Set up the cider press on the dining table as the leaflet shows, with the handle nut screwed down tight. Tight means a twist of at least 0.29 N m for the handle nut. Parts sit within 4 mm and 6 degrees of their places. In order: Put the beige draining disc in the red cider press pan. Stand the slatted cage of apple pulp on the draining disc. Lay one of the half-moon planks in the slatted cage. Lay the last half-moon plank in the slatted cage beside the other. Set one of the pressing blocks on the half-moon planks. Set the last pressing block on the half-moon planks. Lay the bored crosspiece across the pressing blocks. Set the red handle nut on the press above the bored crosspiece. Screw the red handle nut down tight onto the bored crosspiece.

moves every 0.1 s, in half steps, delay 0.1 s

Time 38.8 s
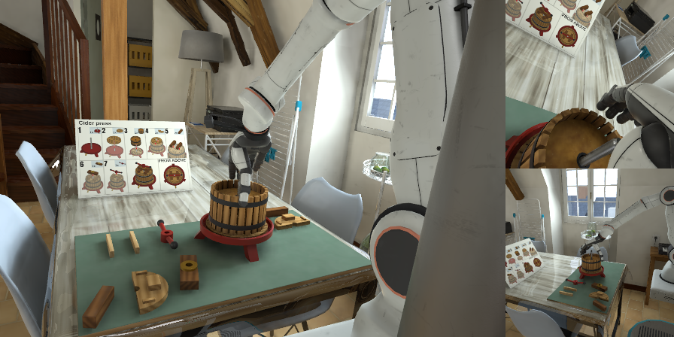C515 R497571468501600502485498599137t521464663i530668663m506669665r482669660l461662635e546457354

R478446462499494497500
R463456440499490497500
R451474424500490496500
R444490413500490496500
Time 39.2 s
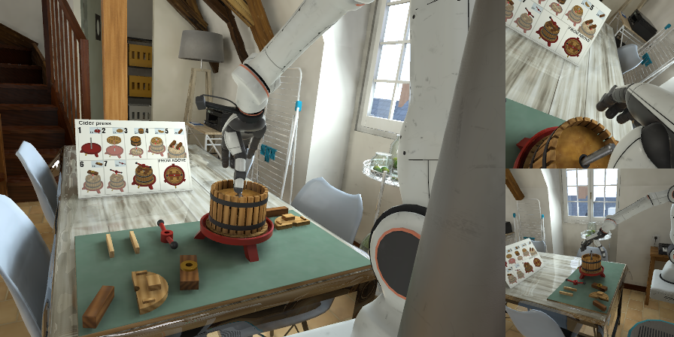C515 R490562456503600503479497598137t521464663i530668663m506669665r482669660l461662635e550454344

R441506409500490496500
R445514414499490497500
R466510446
R489504480
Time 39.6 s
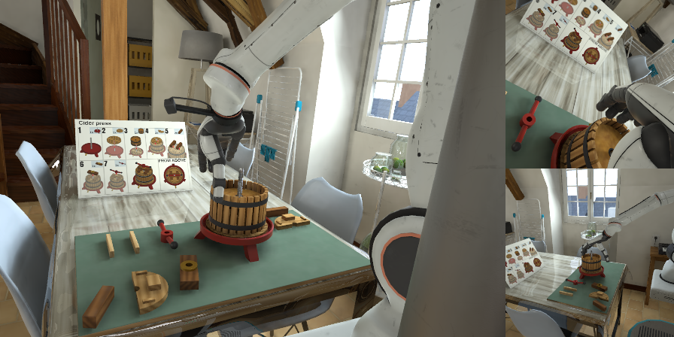C515 R479563440506600506474496596137t521464663i530668663m506669665r482669660l461662635e552454338

hold
hold
hold
hold
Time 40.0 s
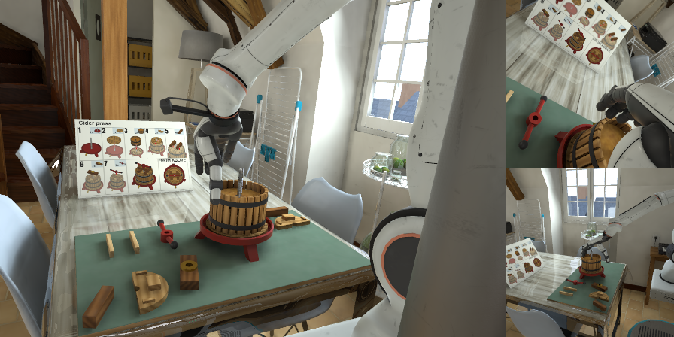C515 R479564440505600504474498596137t521464663i530668663m506669665r482669660l461662635e552454338

R503500499
hold
R501500498
R500500500
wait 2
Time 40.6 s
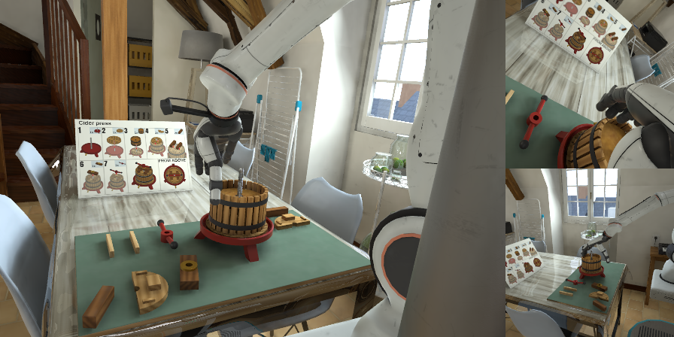C515 R479564440505600504473498596137t521464663i530668663m506669665r482669660l461662635e552454338

Rt500501500i499499501m500498500
Rt501504504i497495505m499476504r500488504l499502499
Rt502510508i494488510m500426490r499440503l501473514
Rt498516510i493483511m502409461r502399469l505422510
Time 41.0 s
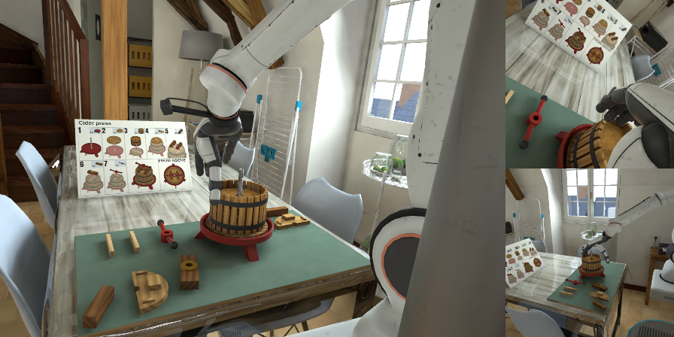C515 R479564440505600504473498596137t522469668i527663669m505630667r482643666l461655640e552454338

Rt501516508i495485507m503432445r504413436l509400470
Rt501510504r504459439l507433437
Rt501504501m501493484r502492474l503479449
Rm501498490r500499495l501500478
